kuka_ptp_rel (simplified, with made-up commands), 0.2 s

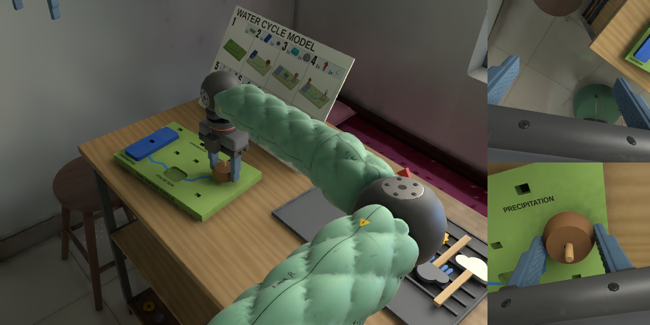R joints 88 21 -96 82 -92 82 -104, 868 15 51, 0 0 -100, -25 -97 0, 56. L joints 106 55 -92 77 -84 102 -158, 875 522 336, 0 0 -100, 0 -100 0, 110. Torso joints 564. Camera 123 -431 776, 69 36 -63, 47 -88 0

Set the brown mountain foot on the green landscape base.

R: PTP_REL {A1 -0.54, A2 -0.10, A3 -0.26, A4 -0.20, A5 -0.41, A6 -0.44, A7 -0.04}
R: GRIP(48.1)
